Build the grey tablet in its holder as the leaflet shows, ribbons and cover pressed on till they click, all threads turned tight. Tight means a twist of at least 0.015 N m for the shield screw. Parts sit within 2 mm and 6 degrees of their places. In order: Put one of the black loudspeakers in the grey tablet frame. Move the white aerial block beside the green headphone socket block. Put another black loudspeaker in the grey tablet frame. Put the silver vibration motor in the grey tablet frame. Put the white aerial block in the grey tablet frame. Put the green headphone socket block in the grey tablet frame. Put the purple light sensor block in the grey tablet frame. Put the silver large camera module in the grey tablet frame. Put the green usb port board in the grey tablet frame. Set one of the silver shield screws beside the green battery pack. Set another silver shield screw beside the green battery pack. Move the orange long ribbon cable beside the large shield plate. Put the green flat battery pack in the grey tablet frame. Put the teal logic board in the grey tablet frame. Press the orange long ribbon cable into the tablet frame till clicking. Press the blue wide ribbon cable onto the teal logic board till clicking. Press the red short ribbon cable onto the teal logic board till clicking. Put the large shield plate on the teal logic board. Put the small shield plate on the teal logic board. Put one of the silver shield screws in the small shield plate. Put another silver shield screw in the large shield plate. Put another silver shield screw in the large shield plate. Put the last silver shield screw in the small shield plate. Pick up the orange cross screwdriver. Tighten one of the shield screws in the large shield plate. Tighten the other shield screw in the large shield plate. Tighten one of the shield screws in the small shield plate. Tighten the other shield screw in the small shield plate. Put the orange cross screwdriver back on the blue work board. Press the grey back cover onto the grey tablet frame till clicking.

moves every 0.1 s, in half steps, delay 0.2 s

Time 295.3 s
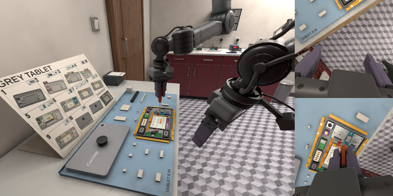C528 R510577393500600500594500534016e582503432 L537571323484596523582500557093e614470279

R500500500500512500500
hold
hold
R500494500500480500500
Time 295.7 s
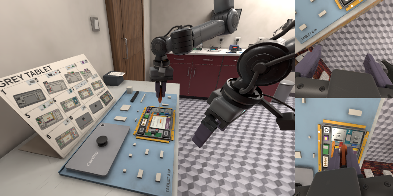C528 R510577393500600500599500511016e582503426 L537571323484596523582500557093e614470279

R500488500500456500500
R498492500500426500500
R498498500500404500500
R500498500500394500500
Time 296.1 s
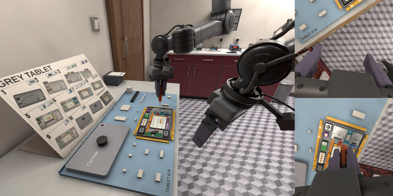C528 R510575393500600500594500534016e581503431 L537571323484596523582500557093e614470279

R500498500498390500500
R500500498498390498500
R502500498500392500500
R500500500500392500500
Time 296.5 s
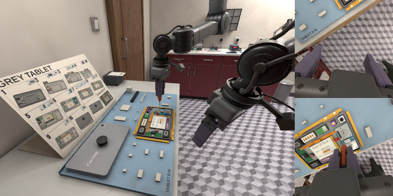C528 R510575393500600500539500592016e581503440 L537571323484596523582500557093e614470279

R500500502500392500500
R500500500498392500500
R500500500498392500500
R500500500500392500500
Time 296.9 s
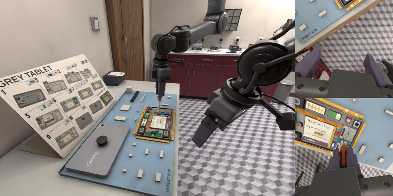C528 R510575393500600500458500591016e581503446 L537571323484596523582500557093e614470279

R500500500500390500500
R500500498500392498500
R500500498500392500500
R500498498500390500500
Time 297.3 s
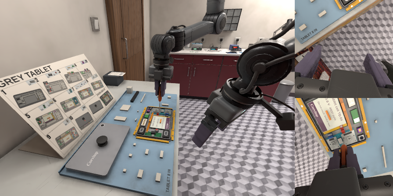C528 R510575393500600500405500530016e580503448 L537571323484596523582500557093e614470279

R500500502500392500500
R500500500500392498500
R500500500500392498500
R500500500500392500500
